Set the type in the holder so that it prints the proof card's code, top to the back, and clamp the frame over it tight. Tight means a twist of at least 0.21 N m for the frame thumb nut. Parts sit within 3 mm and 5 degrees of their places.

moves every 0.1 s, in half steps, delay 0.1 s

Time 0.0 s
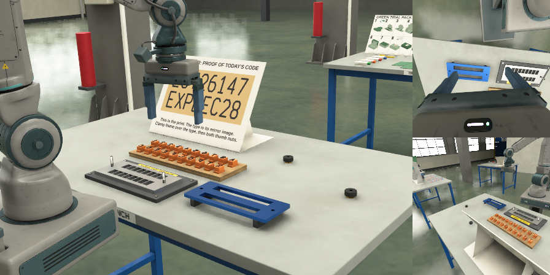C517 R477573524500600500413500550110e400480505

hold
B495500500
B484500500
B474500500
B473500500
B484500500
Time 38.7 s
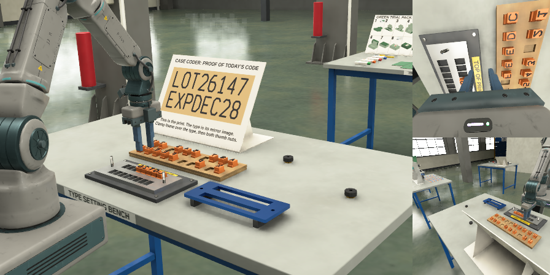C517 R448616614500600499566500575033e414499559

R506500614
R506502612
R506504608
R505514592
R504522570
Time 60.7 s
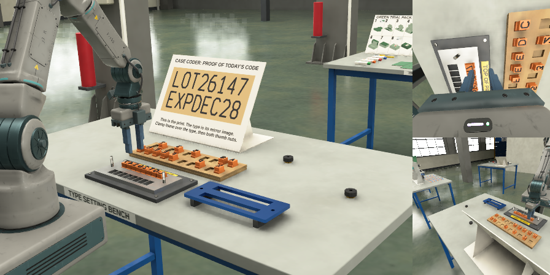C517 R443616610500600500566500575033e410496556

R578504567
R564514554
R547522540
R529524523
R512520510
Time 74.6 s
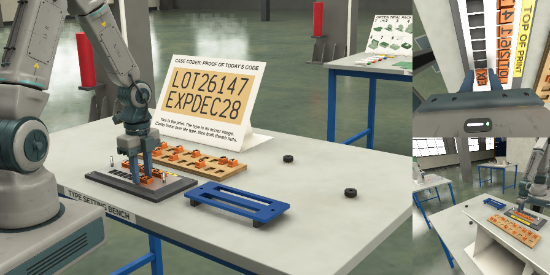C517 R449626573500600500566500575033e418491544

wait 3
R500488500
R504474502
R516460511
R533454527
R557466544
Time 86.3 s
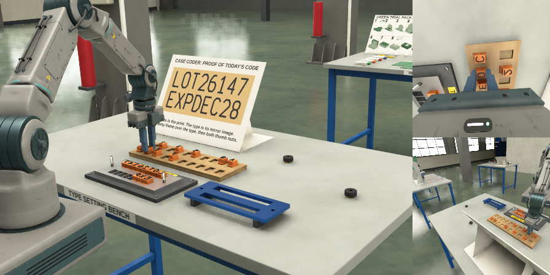C517 R447624637500600500566500575021e414514575

R499438474
R496446440
R493468410
R491484394
R490494390
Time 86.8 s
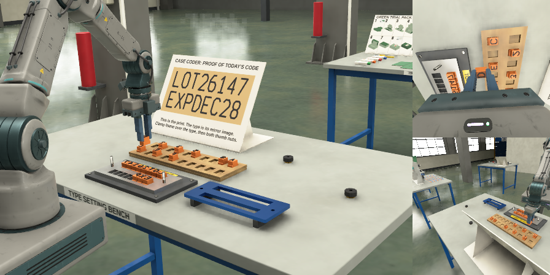C517 R446613623500600500566500575021e412503564

R492500388
R492500388
R490500390
R491502396
R493508410
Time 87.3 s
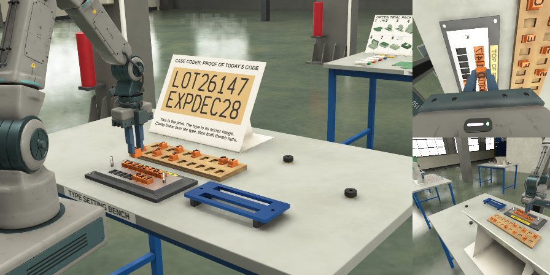C517 R443613591500600500566500575021e410489543

R496512430
R497516456
R497518480
R500512494
R500504498
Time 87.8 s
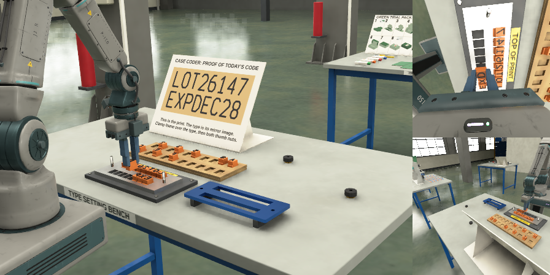C517 R442617580500600500566500575021e410488540

hold
hold
hold
R500512500
R500524500
R500526500
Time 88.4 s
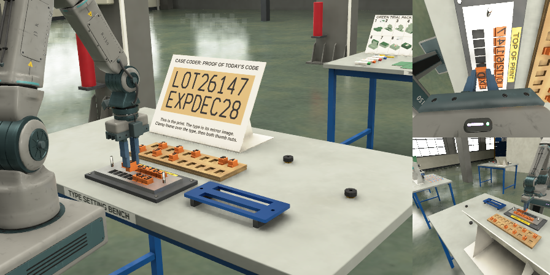C517 R442618580500600500566500575021e410488540

R500520500
R500516500
R500514500
R500516500
R500516500
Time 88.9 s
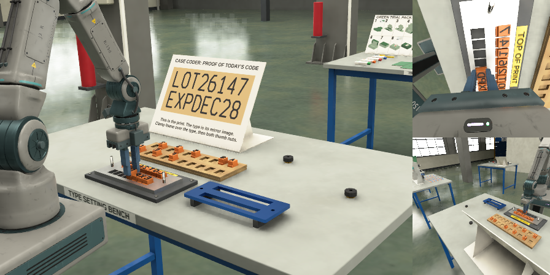C517 R442624580500600500566500575021e413491545

R500512500
hold
hold
R500502500500502500514
R500502500500502500512
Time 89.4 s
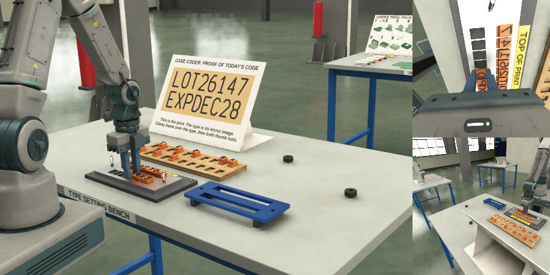C517 R442625580500600500566500575024e413491547

hold
hold
hold
hold
R500490500
R502478502
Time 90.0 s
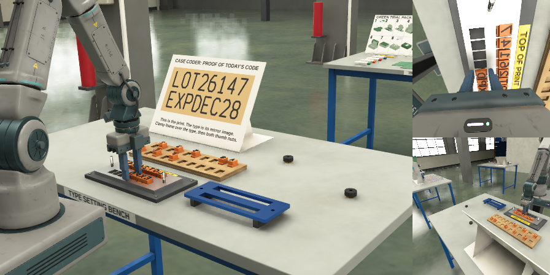C517 R442625580500600500567500575033e413491546

R504462514
R507454530
R512464560
R519482585
R521496599
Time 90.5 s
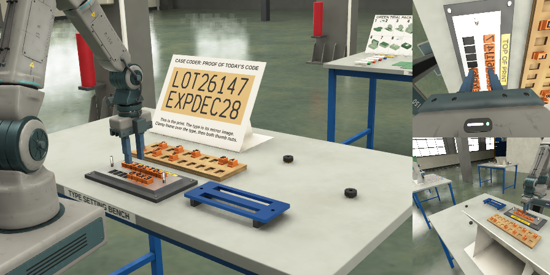C517 R444616589500600500567500575033e411490544

R521500601
R523500599
R523500599
R523502597e520544553
R521506591
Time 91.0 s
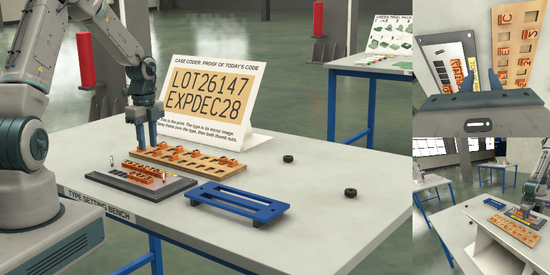C517 R451616619500600499567501574033e414502563

R516514574
R510522556
R507522532
R504518514
R500510504
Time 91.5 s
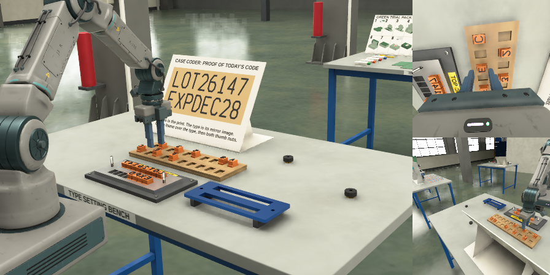C517 R454621631500600499567500574033e417511571

hold
hold
hold
hold
R502506500
R502512498500498500500
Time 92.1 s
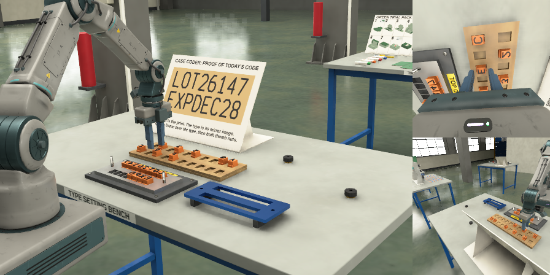C517 R454622631500600500567500574033e417511572

R502520498
R500520500
R500516500
R500510500
hold
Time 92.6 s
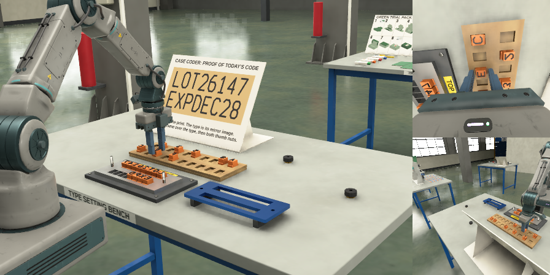C517 R454626631500600500566500575033e418513573

hold
R500500500500500500467
hold
hold
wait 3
R500490500
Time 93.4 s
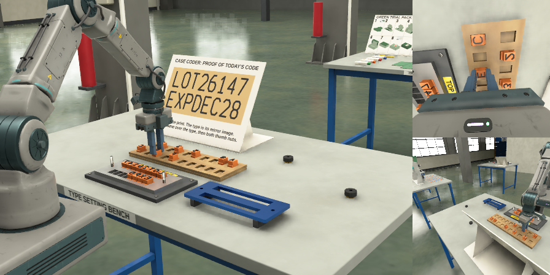C517 R454626631500600500566500575021e418513573

R500476498
R498456494
R495444484
R487446456
R476460427
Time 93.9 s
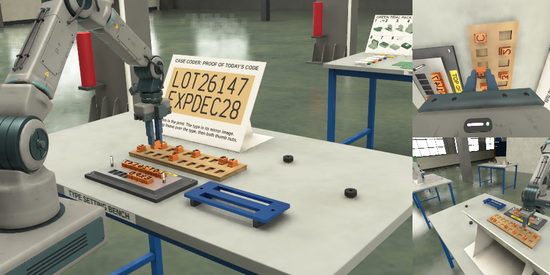C517 R453617629500600500566500575021e417509569

R471478409
R469492403
R469500401
R469500403
R469500405
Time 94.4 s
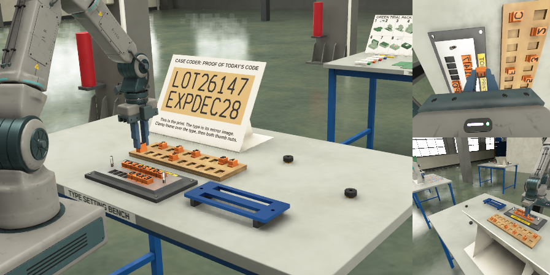C517 R444613602500600500566500575021e410493550

R471502411
R476508425
R482514443
R489518466
R495516484
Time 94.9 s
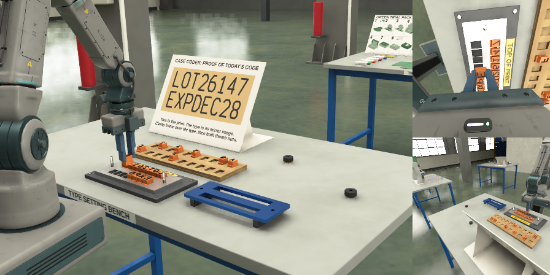C517 R438615585500600500566500575021e408488541

R498510494
R500504498
hold
hold
hold
R500512500
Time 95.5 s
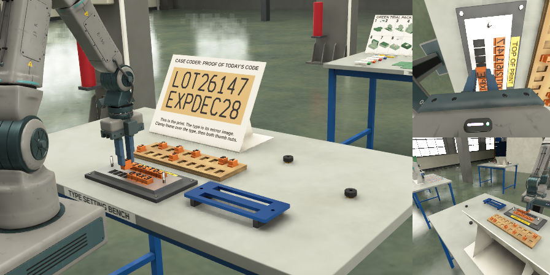C517 R438617584500600500566500575021e408488541

R500524500
R500526500
R500520500
R500516500
R502514500
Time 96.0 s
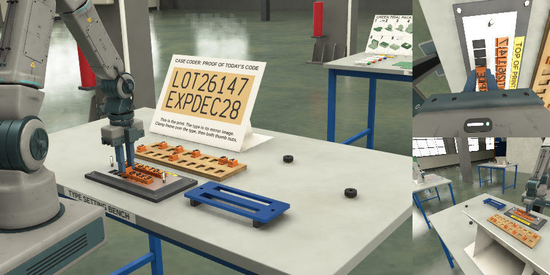C517 R438622583500600500566500575021e410490545

R502516500
R500518500
R500512500
hold
hold
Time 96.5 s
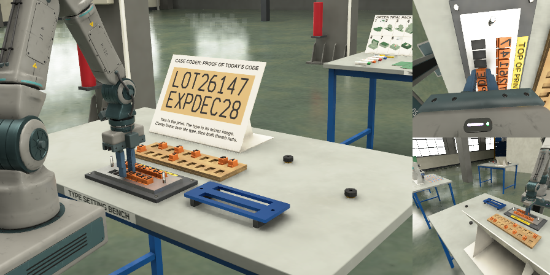C517 R438625584500600500566500575021e411492548

R500502500500500502515
R500502500500500500512
hold
hold
hold
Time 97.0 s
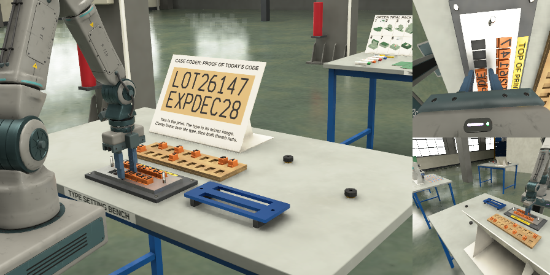C517 R438626584500600500566500575033e411492548

hold
R500488500
R500474504
R501458520
R501454544
R502466574
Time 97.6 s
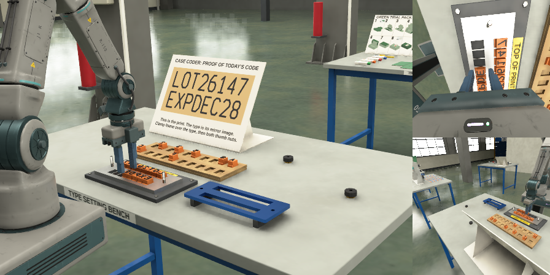C517 R438621585500600500566500575033e409490545

R503484598
R504498612
R502502612
R502500610
R504500610
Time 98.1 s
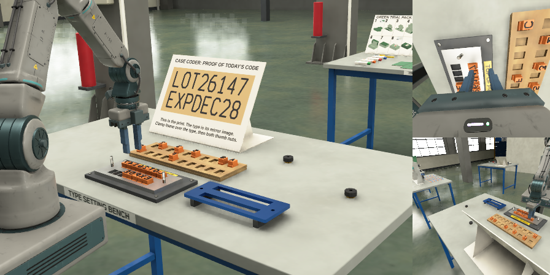C517 R439616610500600499566500575033e408496557

R504502610
R503506606
R501512588e514550550
R502520566e513544540
R503522538
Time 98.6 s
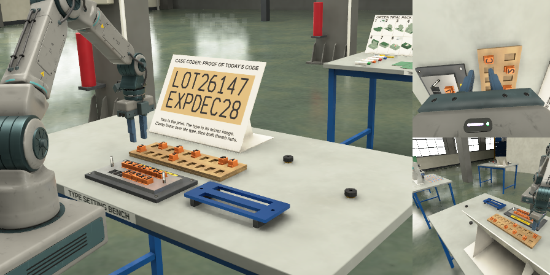C517 R440618640500600499566501575033e410512574

R501522518
hold
hold
R500500500
hold
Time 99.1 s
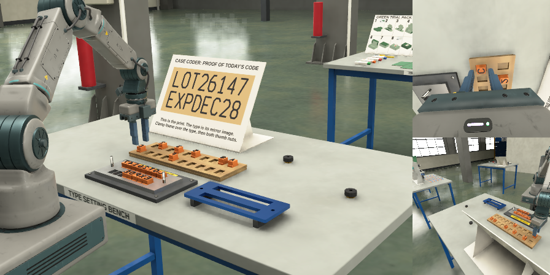C517 R441621643500600500566500575033e411515577

hold
hold
R502506498
R502512498
R500518500
R500520500
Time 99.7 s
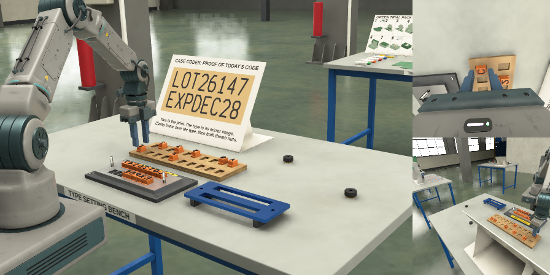C517 R441623643500600500566500575033e411516577

R500516500
R500510500
hold
R500502500
R500500500500500500467
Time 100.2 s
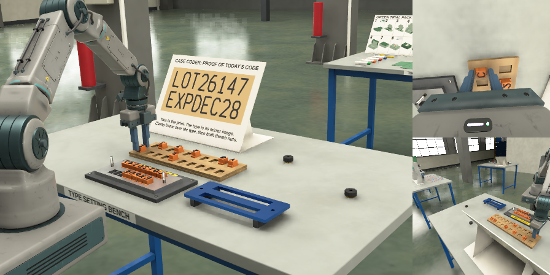C517 R441626643500600500566500575033e411517578

hold
hold
hold
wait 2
R500488498
R500474498
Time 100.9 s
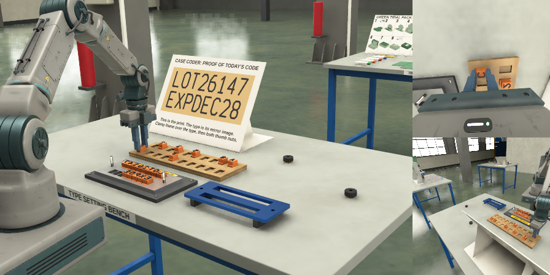C517 R441626643500600500566500575021e411517578

R500452490
R497438476
R494446442
R491466412
R491484394500502502500
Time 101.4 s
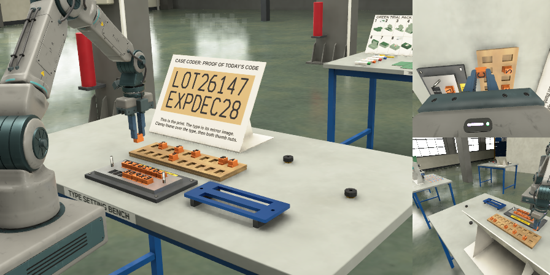C517 R440614635500600500566500575021e409508571

R488494390
R490498390
R488500390
R488500392
R489502396
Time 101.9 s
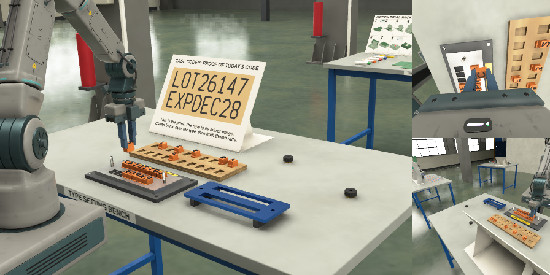C517 R436613606500600501567500575021e407494553

R491506412
R494514432
R497518458
R497518480
R500510492
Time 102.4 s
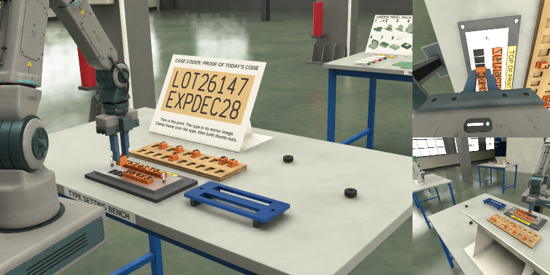C517 R434616587500600500566500575021e406488542

hold
hold
hold
hold
R500514500
R500526500
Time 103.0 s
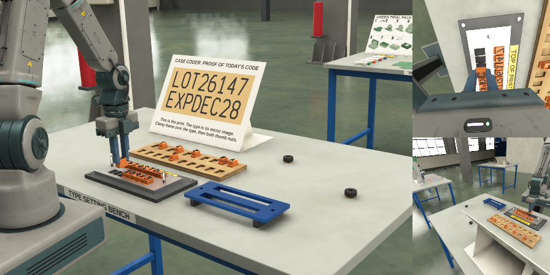C517 R434617587500600500566500575021e407489543

R500526500
R500520500
R500516500
R500514500
R500516500
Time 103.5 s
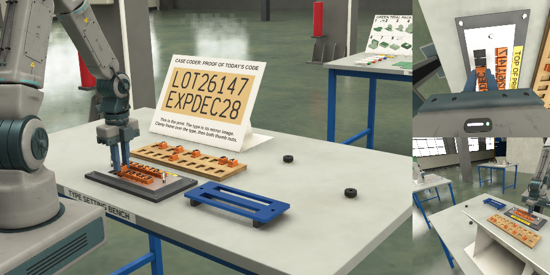C517 R434623587499600500566500575021e409491548

R500516500
R500510500
R500504500
hold
hold
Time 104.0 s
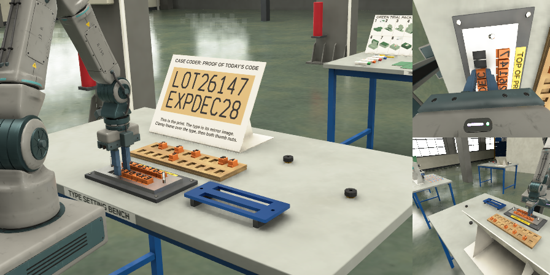C517 R434625587499600500566500575021e409492549

R500500500500498500515
R500500500500498500512
R500500500500500500500
hold
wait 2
R500490498
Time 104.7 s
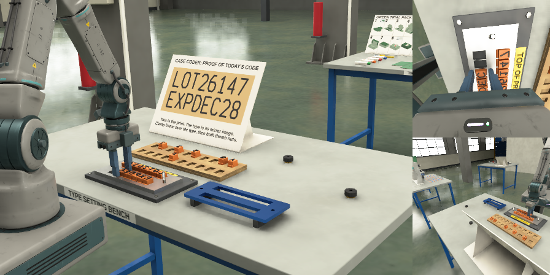C517 R434625587500600500566500575033e409492549

R502478502
R507462516
R511454534
R522466561
R531482585
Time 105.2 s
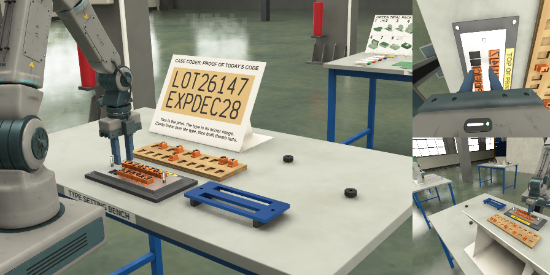C517 R437617594500600500566500575033e408491547

R537496597
R537500599
R535500597
R535500599
R535500599
